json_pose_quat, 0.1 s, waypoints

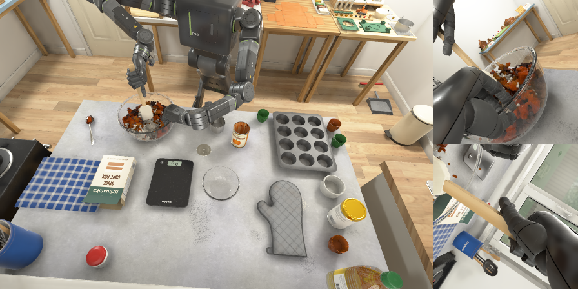R 547 -146 271, 83 -48 -30, 44 88 -18, 0, tips 64 98 76, 23 45 59, 6 45 54, -12 41 47, -28 38 44. L 497 17 103, -11 -40 -91, 23 88 -42, 0, tips 15 -38 123, 22 -55 125, 2 -49 124, -12 -48 122, -28 -50 109. Base. Camera 1067 417 865, -55 -17 -82, -35 94 4
{"right": {"position": [0.547, -0.146, 0.271], "rotation": [0.555, 0.131, 0.795, -0.208], "gripper": 0.000, "thumb": [0.064, 0.098, 0.076], "index": [0.023, 0.045, 0.059], "middle": [0.006, 0.045, 0.054], "ring": [-0.012, 0.041, 0.047], "little": [-0.028, 0.038, 0.044]}, "left": {"position": [0.497, 0.017, 0.103], "rotation": [0.030, -0.127, -0.968, 0.212], "gripper": 0.000, "thumb": [0.015, -0.038, 0.123], "index": [0.022, -0.055, 0.125], "middle": [0.002, -0.049, 0.124], "ring": [-0.012, -0.048, 0.122], "little": [-0.028, -0.050, 0.109]}, "base": [0.000, 0.000, 0.000]}

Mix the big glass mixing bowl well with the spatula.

{"right": {"position": [0.516, -0.171, 0.316], "rotation": [0.565, 0.135, 0.789, -0.200], "thumb": [0.064, 0.095, 0.079], "index": [0.023, 0.045, 0.056], "middle": [0.006, 0.047, 0.053], "ring": [-0.012, 0.043, 0.047], "little": [-0.028, 0.040, 0.043]}, "left": {"position": [0.497, 0.017, 0.104], "rotation": [0.029, -0.127, -0.968, 0.212], "gripper": 0.001, "thumb": [0.008, -0.067, 0.109], "index": [0.020, -0.038, 0.118], "middle": [0.005, -0.040, 0.119], "little": [-0.027, -0.049, 0.108]}}
